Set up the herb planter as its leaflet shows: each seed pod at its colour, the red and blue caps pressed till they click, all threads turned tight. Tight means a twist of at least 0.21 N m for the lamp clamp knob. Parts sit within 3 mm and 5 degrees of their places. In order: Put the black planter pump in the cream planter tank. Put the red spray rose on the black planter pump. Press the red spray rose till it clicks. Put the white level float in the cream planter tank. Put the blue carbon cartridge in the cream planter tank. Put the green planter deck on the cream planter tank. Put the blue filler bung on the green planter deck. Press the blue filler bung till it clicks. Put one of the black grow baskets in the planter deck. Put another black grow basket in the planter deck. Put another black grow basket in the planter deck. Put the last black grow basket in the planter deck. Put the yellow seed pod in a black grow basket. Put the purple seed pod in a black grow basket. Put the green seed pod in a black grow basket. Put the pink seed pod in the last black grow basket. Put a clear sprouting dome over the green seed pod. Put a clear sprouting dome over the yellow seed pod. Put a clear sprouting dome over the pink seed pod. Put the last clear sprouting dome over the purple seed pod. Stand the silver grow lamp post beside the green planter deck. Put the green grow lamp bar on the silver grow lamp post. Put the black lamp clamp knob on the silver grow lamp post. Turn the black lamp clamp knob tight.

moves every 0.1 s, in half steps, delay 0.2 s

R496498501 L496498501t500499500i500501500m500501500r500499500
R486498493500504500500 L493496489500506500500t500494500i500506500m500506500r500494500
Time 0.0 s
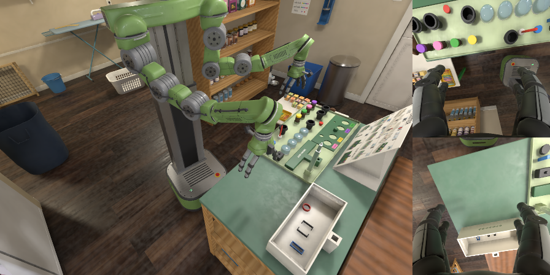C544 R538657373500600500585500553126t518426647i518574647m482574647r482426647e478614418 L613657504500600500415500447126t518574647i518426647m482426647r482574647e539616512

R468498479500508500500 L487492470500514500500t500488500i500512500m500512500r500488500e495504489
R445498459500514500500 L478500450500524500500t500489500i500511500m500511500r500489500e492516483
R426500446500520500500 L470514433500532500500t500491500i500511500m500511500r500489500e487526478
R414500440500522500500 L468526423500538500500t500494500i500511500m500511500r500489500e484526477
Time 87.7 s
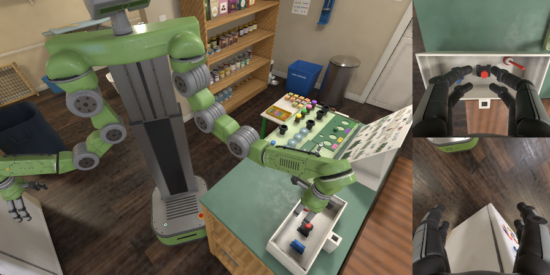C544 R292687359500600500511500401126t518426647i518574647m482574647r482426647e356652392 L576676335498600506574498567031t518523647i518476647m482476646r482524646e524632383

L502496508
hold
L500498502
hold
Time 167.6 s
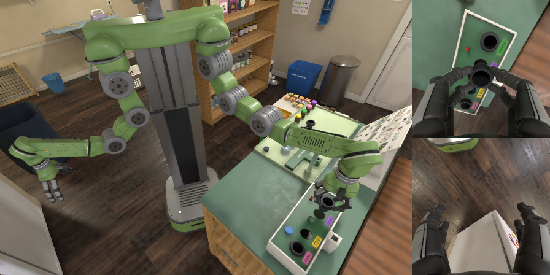C544 R316687380500600500512500401126t518426647i518574647m482574647r482426647e379652414 L593671335500600500588500453028t519521646i518477647m482478647r482521646e545621394

hold
hold
L500500502
hold
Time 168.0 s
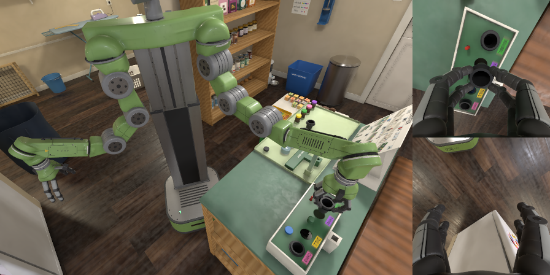C544 R316687380500600500512500401126t518426647i518574647m482574647r482426647e379652414 L593671336500600500588500453028t519521646i518477647m482478647r482521646e545621395

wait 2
L499498502
hold
L497498503
hold
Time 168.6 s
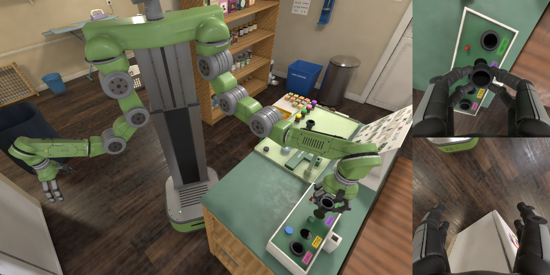C544 R316687380500600500512500401126t518426647i518574647m482574647r482426647e379652414 L593671335500600500588500453028t519521646i518477647m482478647r482521646e545621395

L499498502
hold
L500498502
L500508500
L500528498
L498542499
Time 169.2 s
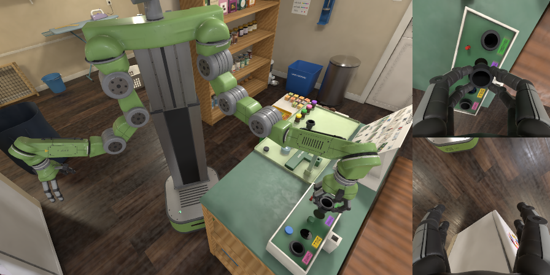C544 R316687380500600500512500401126t518426647i518574647m482574647r482426647e379652414 L593672335500600500588500453028t519521646i518477647m482478647r482521646e545622395

L498546500
L499548502
L501550504
L501544504
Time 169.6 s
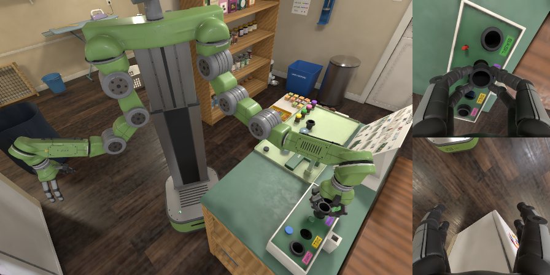C544 R316687380500600500512500401126t518426647i518574647m482574647r482426647e379652414 L593682335500600500588500453028t519521646i518477647m482478647r482521646e545626395

L500532502
L500516500
L499506502
hold
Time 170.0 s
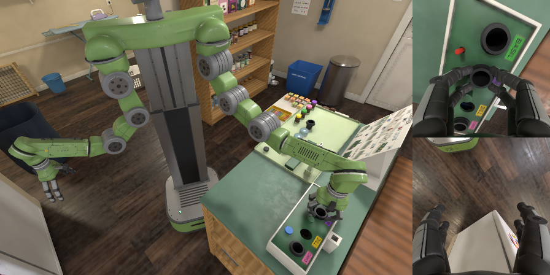C544 R316687380500600500512500401126t518426647i518574647m482574647r482426647e379652414 L593689335500600500588500453028t519521646i518477646m482478647r482521646e544628395

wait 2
L500500502t500496499i500507498m500506498r500493498
L500498502t500502500i500501499m500500499r500499499
Lt500507501i500494500m500493500r500507500
Lt500509500i500492500m500491500r500509500
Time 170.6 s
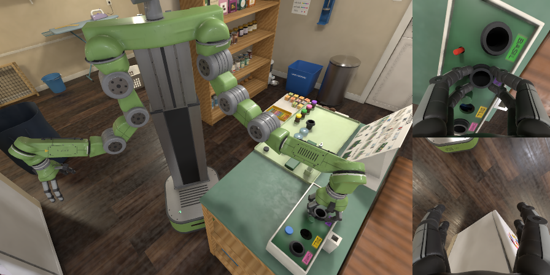C544 R316687380500600500512500401126t518426647i518574647m482574647r482426647e379652414 L593689335500600500588500453029t519522646i518477646m482478646r482522646e544628395

Lt500507501i500492501m500491501r500509501
Lm500495500
Lm500498500r500502500
hold
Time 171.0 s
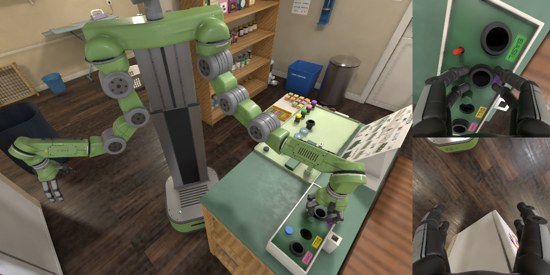C544 R316687380500600500512500401126t518426647i518574647m482574647r482426647e379652414 L593689335500600500588500453046t519531647i518469647m482469646r482531647e544629395

hold
L501476504
L504454509
L522448532500498500500
L542456556500496500500
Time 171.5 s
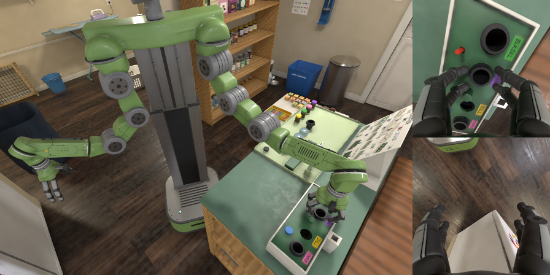C544 R316687380500600500512500401126t518426647i518574647m482574647r482426647e379652414 L594685335501600500588499453046t519531647i518469647m482469646r482531646e545627395

L559470575500494502500
L567488583500494502500
L567498585500494500500
L567502585502492500500
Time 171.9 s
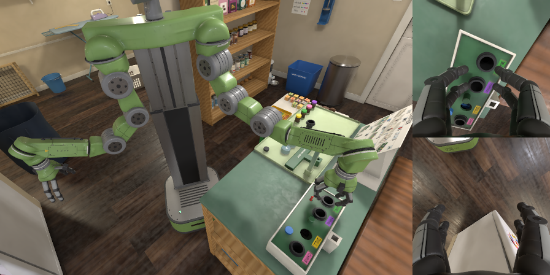C544 R316687380500600500512500401126t518426647i518574647m482574647r482426647e379652414 L605678350500600499590500457046t519531647i518469647m482469646r482531646e550627403

L567500585502492500500
L565500585500494500500
L564500588500494500500
L560502591502494500500
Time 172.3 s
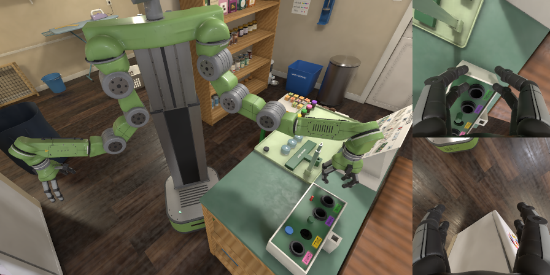C544 R316687380500600500512500401126t518426647i518574647m482574647r482426647e379652414 L622679370500600499593500462046t519531647i518469647m482469646r482531646e557627411

L557502593502494500500
L551500595500494498500
L546500598500492498500
L540500599502492500500
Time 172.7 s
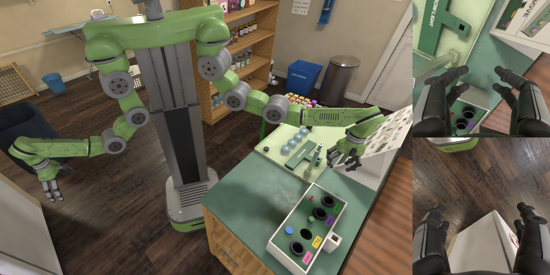C544 R316687380500600500512500401126t518426647i518574647m482574647r482426647e379652414 L634679391500600499594500467046t519531647i518469647m482469646r482531646e563625420

L532500601502494500500
L529500604500494500500
L523500606500494500500
L517500607500494500500
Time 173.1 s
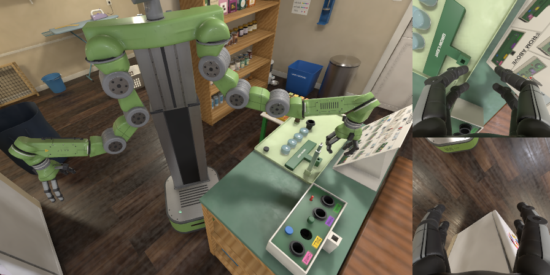C544 R316687380500600500512500401126t518426647i518574647m482574647r482426647e379652414 L641680413500600500596500471046t519531647i518469647m482469646r482531646e567625431

L511502608502494500500
L507500607501492498500
L501500607500492498500
L497500610500494500500
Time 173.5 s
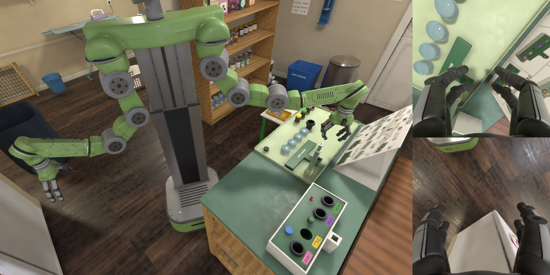C544 R316687380500600500512500401126t518426647i518574647m482574647r482426647e379652414 L644680433500600500597500476046t519531647i518469647m482469646r482531646e567626442

L497500610502494500500
L497502608502494501500
L499504607500494500500
L498508605500494500500
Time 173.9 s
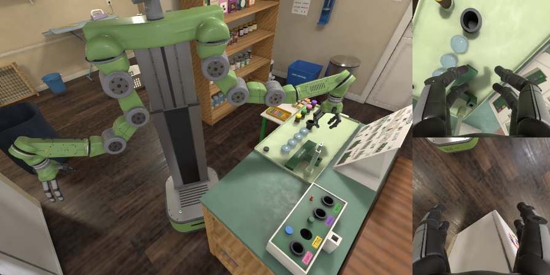C544 R316687380500600500512500401126t518426647i518574647m482574647r482426647e379652414 L643681457500600500598500480046t519531647i518469647m482469646r482531646e567626453

L497524593502494500500
L497538575502494500500
L498540542
L499534515
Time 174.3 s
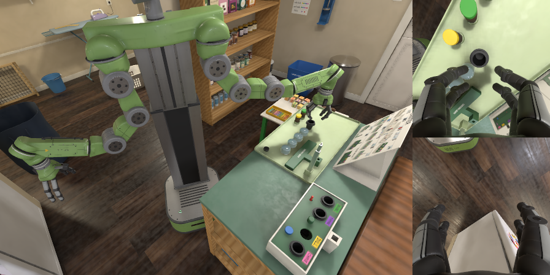C544 R316687380500600500512500401126t518426647i518574647m482574647r482426647e379652414 L643687478500600500599500485046t519531647i518469647m482469646r482531646e568626462

L500520502
hold
L498498499
hold
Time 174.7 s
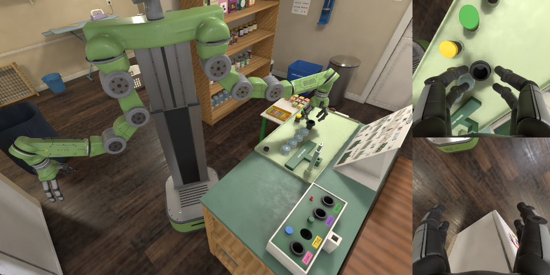C544 R316687380500600500512500401126t518426647i518574647m482574647r482426647e379652414 L643691479500600500599500485046t519531647i518469647m482469646r482531646e568627463

hold
hold
L498498500500498500500
hold
hold
